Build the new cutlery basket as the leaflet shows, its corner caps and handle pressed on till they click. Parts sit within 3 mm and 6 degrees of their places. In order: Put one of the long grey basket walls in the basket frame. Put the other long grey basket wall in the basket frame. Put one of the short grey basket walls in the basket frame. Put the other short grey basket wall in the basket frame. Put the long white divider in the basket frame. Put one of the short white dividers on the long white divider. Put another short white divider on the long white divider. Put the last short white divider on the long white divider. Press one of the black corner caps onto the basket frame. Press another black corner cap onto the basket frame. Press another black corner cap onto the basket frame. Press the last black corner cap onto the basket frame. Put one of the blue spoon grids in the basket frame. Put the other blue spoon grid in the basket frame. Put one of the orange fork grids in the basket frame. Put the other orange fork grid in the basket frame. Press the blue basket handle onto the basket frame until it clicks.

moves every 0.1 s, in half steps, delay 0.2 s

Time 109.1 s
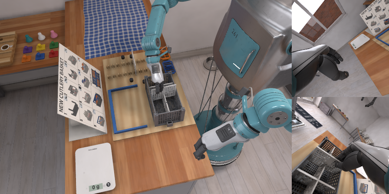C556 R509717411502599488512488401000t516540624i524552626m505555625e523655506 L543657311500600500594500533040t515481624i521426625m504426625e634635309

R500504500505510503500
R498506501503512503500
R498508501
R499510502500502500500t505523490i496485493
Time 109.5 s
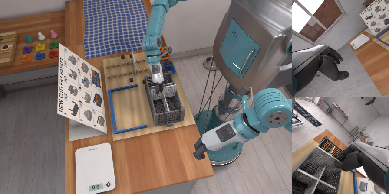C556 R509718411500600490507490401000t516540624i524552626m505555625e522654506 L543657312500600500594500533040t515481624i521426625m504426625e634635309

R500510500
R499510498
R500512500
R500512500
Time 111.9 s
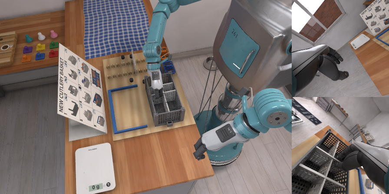C556 R508729411501600491507491401000t517540625i525551626m505555625e524661503 L543657312500600500594500533040t515481624i521426625m504426625e634635309

R500508500
R500508500
R500500500
hold
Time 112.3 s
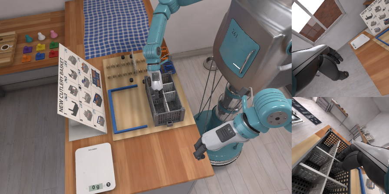C556 R508730411501600491507491401000t517540625i525551626m505555625e524661503 L543657312500600500594500533040t515481624i521426625m504426625e634635309

hold
hold
Rt505524490i494484492m499492497
hold
Rt505522491m500493497
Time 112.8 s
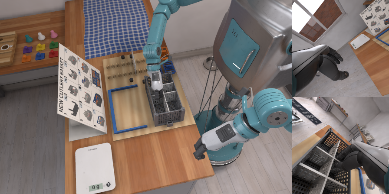C556 R508730411501600491507491401000t517540625i525551626m505555625e524661503 L543657312500600500594500533040t515481624i521426625m504426625e634635309

Rt501511497i494492497m501497499
Rt499500500i499500501m501501500
Rt499500500i499502501m500502500
R501502502t499499500i500502500
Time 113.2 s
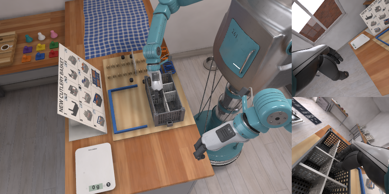C556 R508730411501600491507491401000t518538625i527551626m505555625e524661503 L543657312500600500594500533040t515481624i521426625m504426625e634635309

Rt499499499i500504500m500502499
Rt500496499i500504499m500504499
Rt499492499i498511499m500508500
Rt499494500i497508500
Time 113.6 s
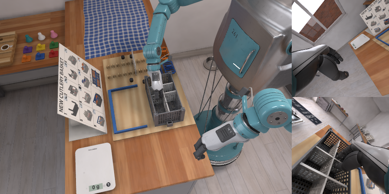C556 R508730411501600491507491401006t517536625i527555626m505558624e524661503 L543657312500600500594500533040t515481624i521426625m504426625e634635309

Rm499503501
Rt499500500i497501500m499499500
R500486500i497500500
R500466500m500499500
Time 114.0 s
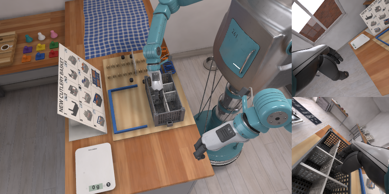C556 R508730411501600491507491401018t516530625i523563626m504564625e524661503 L543657312500600500594500533040t515481624i521426625m504426625e634635309

R489452520500508500500i499500500
R477448550500520500500
R466460578498534501500
R458474593498544501500
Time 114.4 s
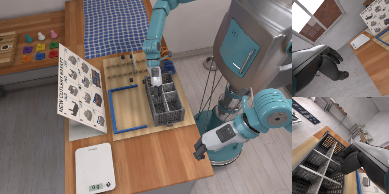C556 R506721416501600491500491400017t516531625i521563626m504563625e523656510 L543657311500600500594500533040t515481624i521426625m504426625e634635309

R456486600498552501500
R455492598498558501500
R457496596498562501500
R457496596498564501500e535500565
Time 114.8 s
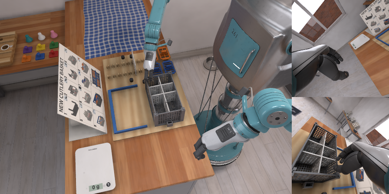C556 R497717436496599490464489407017t516531625i521563626m504563625e528652529 L543657312500600500594500533040t515481624i521426625m504426625e634635309

R458498593498564501500
R458498593498564501500
R457500596501564502500
R454500599501562502500
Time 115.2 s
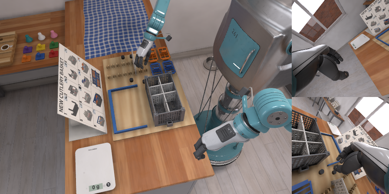C556 R488717456492599491426488433017t516531625i521563626m504563625e536653542 L543657312500600500594500533040t515481624i521426625m504426625e634635309

R456506594499554502500
R460512586499544502500
R467518568501532502500
R476524548502522501500
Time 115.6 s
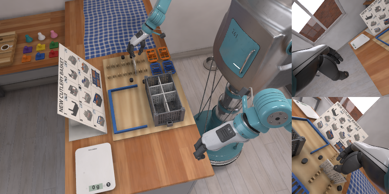C556 R478718476487599495407486467017t515531625i521563626m504563625e542653548 L543657312500600500594500533040t515481624i521426625m504426625e634635309

R487528529502514499500
R493524512
R497516503500502500500
R500512500
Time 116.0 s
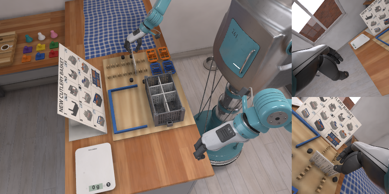C556 R475723483487599497403487478017t515531625i521563626m504563625e543655549 L543657312500600500594500533040t515481624i521426625m504426625e634635309

hold
hold
hold
R498512499500502500500e494500495
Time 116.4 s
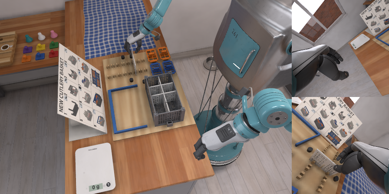C556 R475724483487599497403486478017t515531625i521563626m504563625e543656548 L543657312500600500594500533040t515481624i521426625m504426625e634635309

R496524499
R494528500
R496528501
R498522501
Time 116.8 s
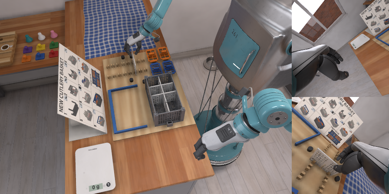C556 R474728483487599497403486479017t515531625i521563626m504563625e541657547 L543657311500600500594500533040t515481624i521426625m504426625e633635309

R498514499
R498510501
Rt500503500i500497500m500497500
R500504500t500505500i500494500m500495500
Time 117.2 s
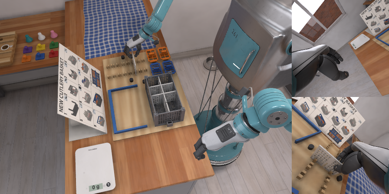C556 R473732483487599497403486479017t515531625i521563626m504563625e541659546 L543657312500600500594500533040t515481624i521426625m504426625e633635309

Rt500505500m500495500
R500500500t500505500i500494500m500495500
Rt499505500i500494500m500495500
Rt499505500i500494500m500495500
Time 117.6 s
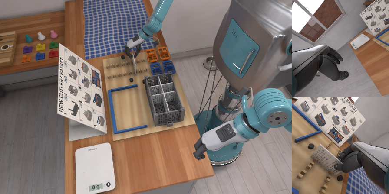C556 R473732483487599497403486479006t516536625i521557626m504557625e541659546 L543657312500600500594500533040t515481624i521426625m504426625e633635309

Rm500495500
Rt501508497i499494497m500498498
R500498500t502516493i499490495m500497497
R500482500t503522490i499486493m501495496
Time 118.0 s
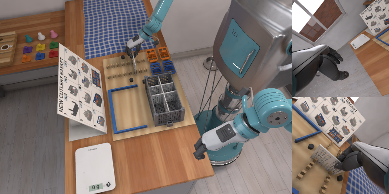C556 R473732483487599497403486479000t515538625i521553626m504553626e541659546 L543657312500600500594500533040t515481624i521426625m504426625e633635309

R500458500
R503430495500492500500t502520492i498486494
R506410486500482500500
R512402469500472500500
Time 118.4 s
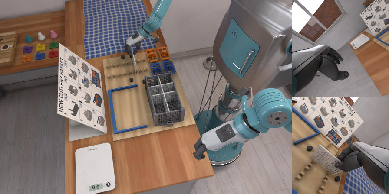C556 R474724483487599497404486477000t516540624i523553625m505554625e542655548 L543657312500600500594500533040t515481624i521426625m504426625e633635309

R521408450499464498500e496458507
R531420433501456498500
R536434421501452498500
R539450410499448498500
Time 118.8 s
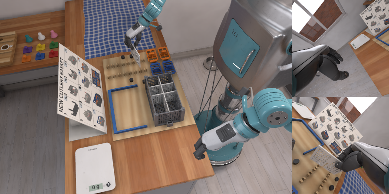C556 R478705473488599494412487454000t515540624i522553625m505554625e541647550 L543657312500600500594500533040t515481624i521426625m504426625e634635309

R539460405499446498500
R543468402501444498500
R544476400501442498500e459488445
R544484400502442499500
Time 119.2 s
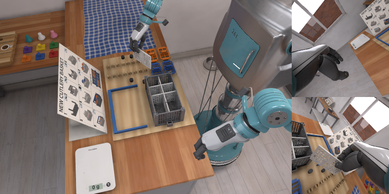C556 R487696453492599491437488424000t515540624i522553625m505554625e535645543 L543657312500600500594500533040t515481624i521426625m504426625e633635309

R544488400500442500500
R543494398499444498500
R543496398502446499500
R545498397502450499500
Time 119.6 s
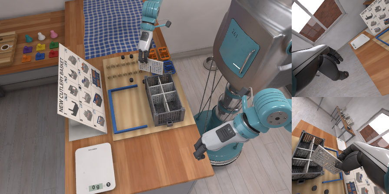C556 R496693432497599490473489404000t515540624i522553625m505554625e526645528 L543657312500600500594500533040t515481624i521426625m504426625e633635309

R546498399500454500500t503520492
R542500407500462500500e484506407
R536500417500468500500e490502413
R530500431500478500500
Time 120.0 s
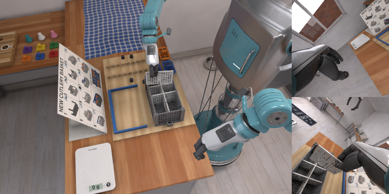C556 R506693411501600491507491401000t515540624i522553625m505554625e521647508 L543657311500600500594500533040t515481624i521426625m504426625e634634309

R524500447500486500500
R515502466500492500500
R509504481498494501500
R505506488
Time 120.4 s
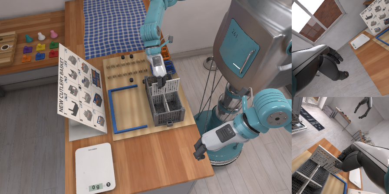C556 R511693399502600491519491402000t515540624i522553625m505554625e521647495 L543657311500600500594500533040t515481624i521426625m504426625e634635309

R502506493
hold
hold
hold
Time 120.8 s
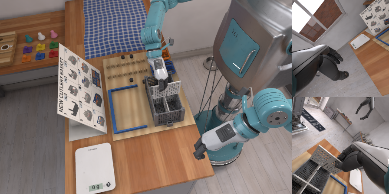C556 R512694397502600490520490403000t515540624i522553625m505554625e521648494 L543657311500600500594500533040t515481624i521426625m504426625e634635309

R498516501500502500500
R498532501502504499500
R498544501501506498500t504520492
R500544500499506496500
R501538502499506498500
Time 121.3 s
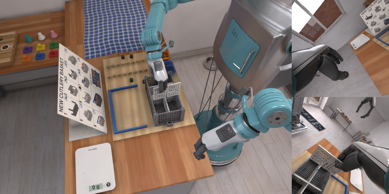C556 R511698397502600491519491402000t515540624i522553625m505554625e522651494 L543657312500600500594500533040t515481624i521426625m504426625e634635309

R501528502500504500500
R500520500
R500516500
R500512500
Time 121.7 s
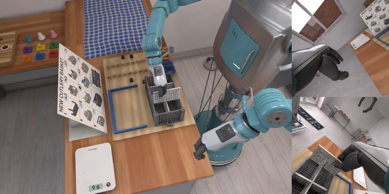C556 R511706398503599490515490402000t516540624i522553625m505554625e522655494 L543657312500600500594500533040t515481624i521426625m504426625e634635309

R498508501e499496498
hold
hold
R502500499
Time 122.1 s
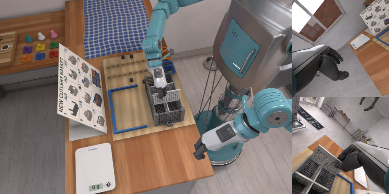C556 R511708398503600491515490402000t516540624i522553625m505554625e523655494 L543657312500600500594500533040t515481624i521426625m504426625e634634309

hold
hold
hold
R500514500
R500528500499498498500
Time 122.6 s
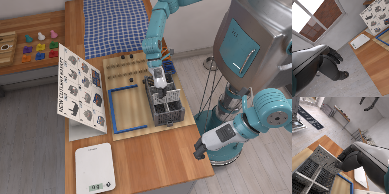C556 R511708398503599491515490402000t516540624i522553625m505554625e522655494 L543657312500600500594500533040t515481624i521426625m504426625e634634309

R500536500
R500532500
R501526502500498500500
R501518502
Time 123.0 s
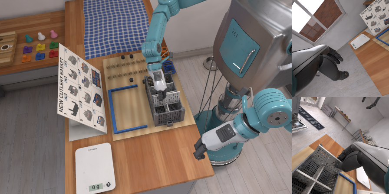C556 R512714398504599490516490402000t516540624i522553625m505554625e524659493 L543657311500600500594500533040t515481624i521426625m504426625e634634309

R500512500
R499506498
hold
R500500500
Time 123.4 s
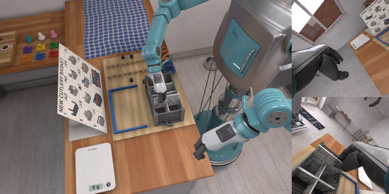C556 R512717398504599490517490402000t516540624i522553625m505554625e524661492 L543657312500600500594500533040t515481624i521426625m504426625e634634309

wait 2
R500502500
R498506501501502502500
R498510501
R501512502
R501512502
